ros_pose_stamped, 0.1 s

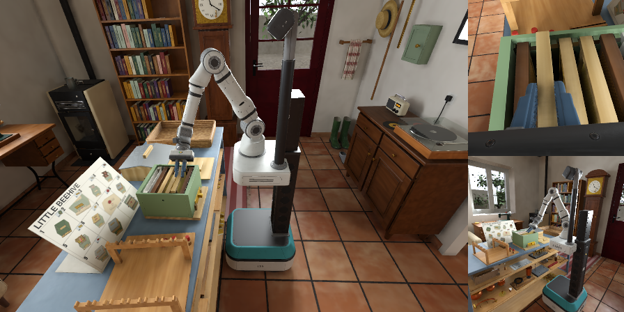R 419 291 1004, 4 80 -60, 100 -5 0, 19. Base. Camera 105 1107 1647, 5 -83 -55, -100 -3 -4
pose: {position: {x: 0.4189, y: 0.2906, z: 1.0038}, orientation: {x: -0.648, y: -0.618, z: -0.322, w: 0.307}}
gripper: {position: 0.0188}
base: {forward: 0.0000, left: 0.0000, turn_left: 0.000}

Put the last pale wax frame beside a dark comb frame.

pose: {position: {x: 0.4191, y: 0.2914, z: 0.9999}, orientation: {x: -0.648, y: -0.618, z: -0.323, w: 0.307}}
gripper: {position: 0.0000}
